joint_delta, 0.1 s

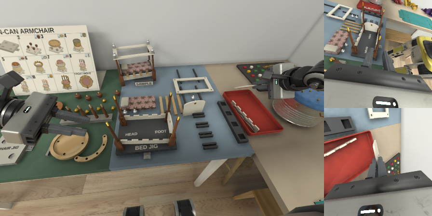R joints 114 90 -127 111 -119 38 -55, 486 -435 111, 70 0 -71, 71 0 70, 4. L joints 86 85 -98 124 -38 52 -78, 325 173 162, -1 -86 -50, -100 1 0, 26. Torso joints 374. Base. Head -6 49. Camera 118 -9 444, 66 -7 -75, -11 -99 0

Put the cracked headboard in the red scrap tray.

R474491487487473459521496 B500500500
